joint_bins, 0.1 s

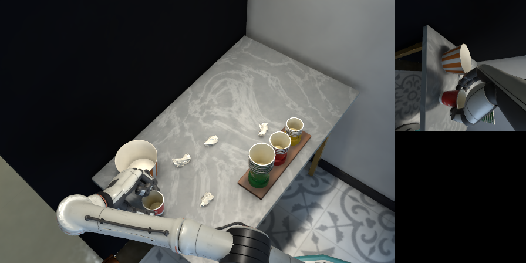R joints -27 44 52 -92 130 13, 659 130 92, -45 -39 -80, 67 -74 -1, 53, tips 21 28 176, 34 101 178, 9 103 178, -14 58 87, -30 57 78. Torso joints 179. Base. Camera 179 341 1152, 42 -38 -82, -74 -67 -7

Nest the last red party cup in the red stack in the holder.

131 112 147 134 114 132 71 128 128 128 128 128 128 128 128 128 128 128 128 128 128 128 128 128 128 128
